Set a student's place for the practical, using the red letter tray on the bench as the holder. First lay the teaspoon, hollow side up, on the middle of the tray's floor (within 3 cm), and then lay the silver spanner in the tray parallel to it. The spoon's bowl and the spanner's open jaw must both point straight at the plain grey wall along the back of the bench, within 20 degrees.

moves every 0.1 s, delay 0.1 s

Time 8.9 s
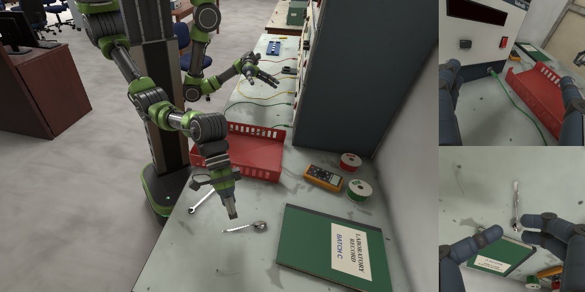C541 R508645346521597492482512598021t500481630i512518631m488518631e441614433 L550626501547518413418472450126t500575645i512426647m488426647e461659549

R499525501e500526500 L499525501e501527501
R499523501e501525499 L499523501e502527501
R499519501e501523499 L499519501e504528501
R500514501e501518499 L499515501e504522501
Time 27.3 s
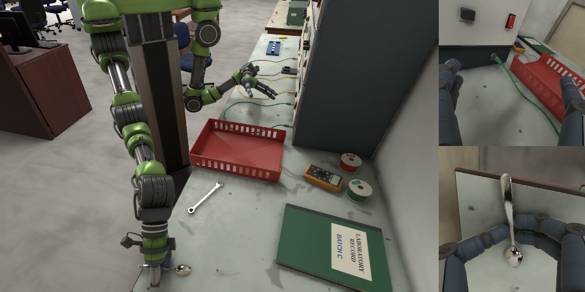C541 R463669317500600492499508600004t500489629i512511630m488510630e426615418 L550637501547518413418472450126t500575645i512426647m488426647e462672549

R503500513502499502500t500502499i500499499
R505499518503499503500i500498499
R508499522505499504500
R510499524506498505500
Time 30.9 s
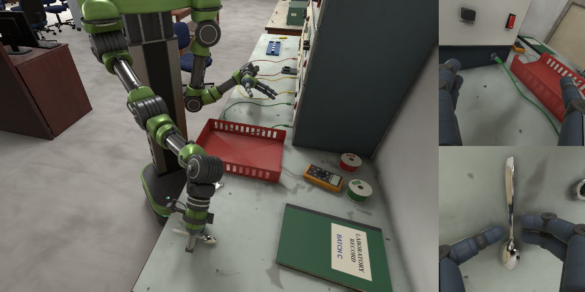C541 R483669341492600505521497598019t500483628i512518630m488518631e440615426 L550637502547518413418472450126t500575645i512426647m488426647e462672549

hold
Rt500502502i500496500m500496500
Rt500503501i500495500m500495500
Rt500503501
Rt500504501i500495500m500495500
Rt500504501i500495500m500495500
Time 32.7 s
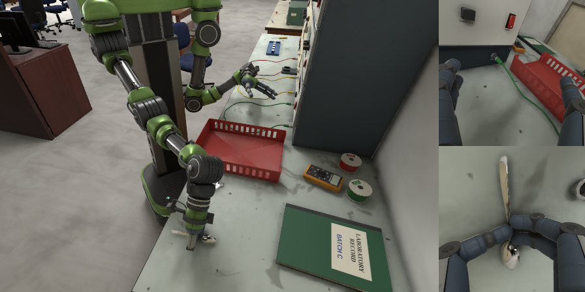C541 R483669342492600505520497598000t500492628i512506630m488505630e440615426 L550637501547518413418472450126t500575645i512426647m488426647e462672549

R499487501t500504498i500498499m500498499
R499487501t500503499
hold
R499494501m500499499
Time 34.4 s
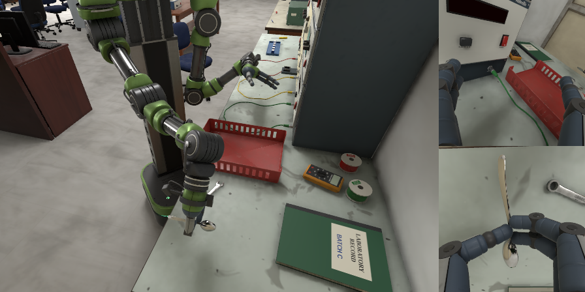C541 R483648342492600505520497598000t500492629i512506630m488505630e440601426 L550621501547518413418472450126t500575645i512426647m488426647e464658549

R499473501e500471499 L499473501e500473501
R498472501e500471499 L499473501e500473501
R498473501e500471499 L499473501e500473501
R499476501t500503498i500499500m500499500e500471499 L499476501e498473500
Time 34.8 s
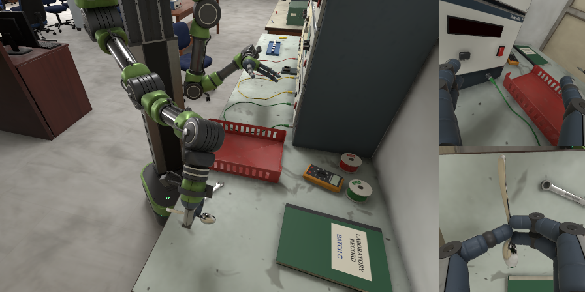C541 R483639341492600505520497598000t500492629i512506630m488505630e440591426 L550612501547518413418472450126t500575645i512426647m488426647e463649549

R499483501e500475500 L500483501e497476500
hold
R499496502
L499499500
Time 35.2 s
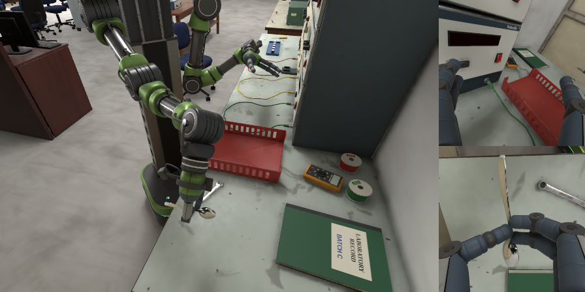C541 R483636342492600505520496598000t500492629i512506630m488505631e440586426 L550609502547518413418472450126t500575645i512426647m488426647e462643549

hold
hold
hold
R502498506502500500500
R507498513504500499500
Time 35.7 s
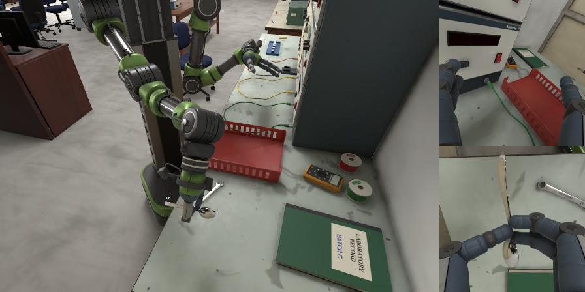C541 R484636342492599506520496598000t500492629i512506630m488505631e440586426 L550609501547518413418472450126t500575645i512426647m488426647e462643549

R514498524507499499500
R521498534509499498500
R527498544512499498500
R530498550514499498500
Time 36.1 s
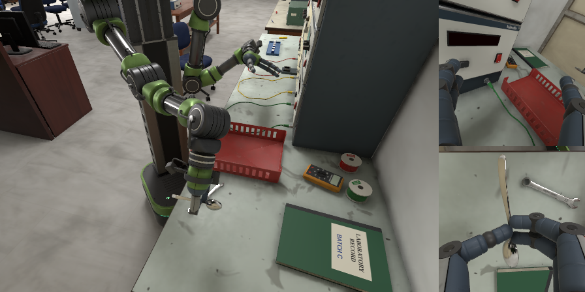C541 R490636352494599515519487597000t500492629i512506630m488505631e443586428 L550609501547518413418472450126t500575645i512426647m488426647e462643549

R532498553515499497500
R532498554516499497500t500504497i500499500
R532499555516499497500
R531499555516499497500 L499499501
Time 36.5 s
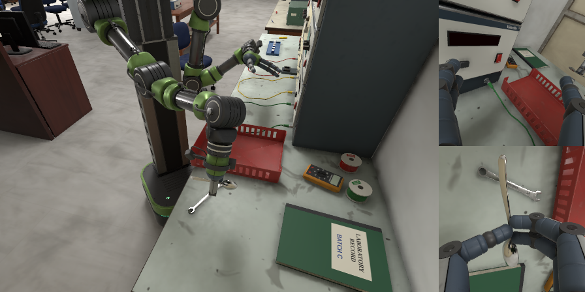C541 R502635372497594534517467593000t500493629i512506630m488505631e448586432 L550609501547518413418472450126t500575645i512426647m488426647e462643549

R531500556516500497500
R530501556516500497500
R529502557516501497500
R527503557517501497500m500498499
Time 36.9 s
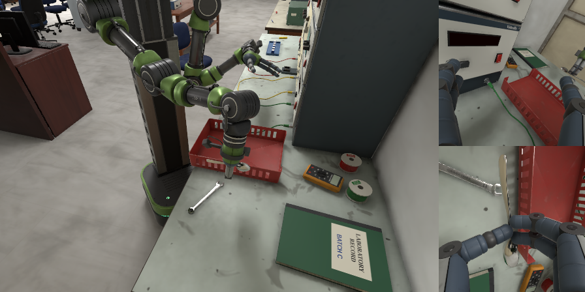C541 R513636391500586551516450585000t500493629i512506630m488505631e452586437 L550609501547518413418472450126t500575645i512426647m488426647e462643549

R525505558517502497500
R523506558517502497500
R520509559517504497500m500499499
R516511559517505498500
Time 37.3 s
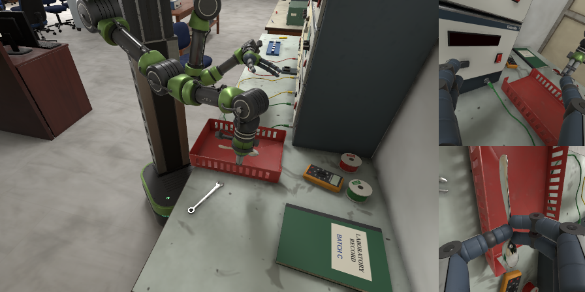C541 R520638408503576564516436575000t500493629i512506630m488505630e455589442 L550609501547518413418472450126t500575645i512426647m488426647e462643549

R510515560518506499500
R505518559518507501500
R500523557517508502500
R496528551515509503500m500498499
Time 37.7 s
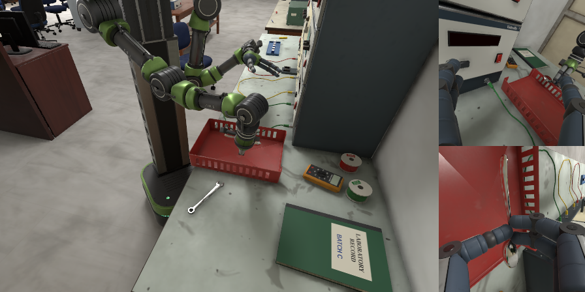C541 R523643429509562578522423559000t500493629i512506630m488505630e454599448 L550609501547518413418472450126t500575645i512426647m488426647e462643549

R495531541512507502500
R495532529509505502500
R496528516
R497523508m500499500
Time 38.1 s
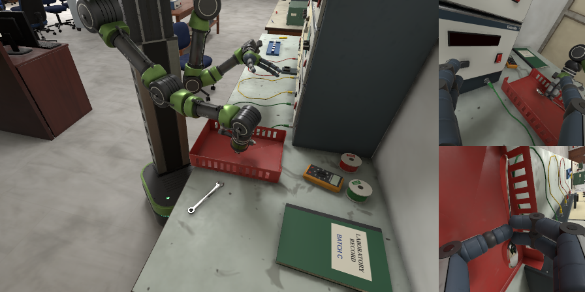C541 R522654440513553584528417548000t500493629i512506630m488505630e450608453 L550609502547518413418472450126t500575645i512426647m488426647e463643549

R498517503
R498512501
R498507501
hold
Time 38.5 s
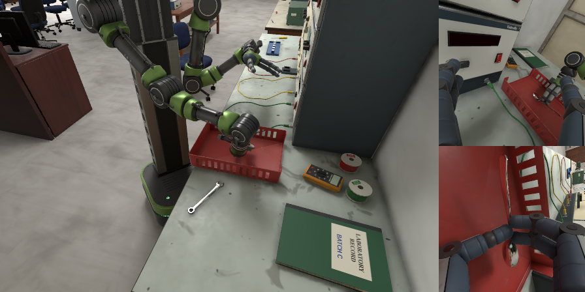C541 R522659441513552584528417548000t500493629i512506630m488505631e450608453 L550609501547518413418472450126t500575645i512426647m488426647e463643549

hold
R499499500
hold
R499499500
hold
Rt500502499i500500501
Rt500501500i500499500m500499500
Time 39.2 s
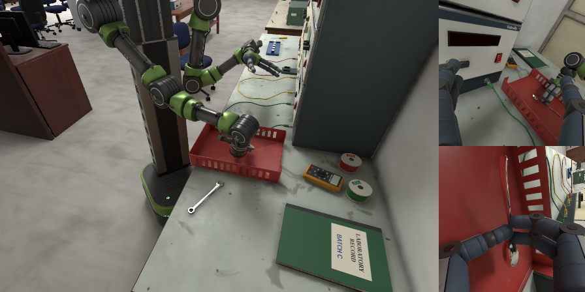C541 R522659441513553584528417548000t500492629i512506631m488505631e450608453 L550609501547518413418472450126t500575645i512426647m488426647e462643549

Rt500498500i500502500m500502500
Rt500497500i500503500m500503500
Rt500495500i500505500m500505500
Rt500490500i500511500m500512500
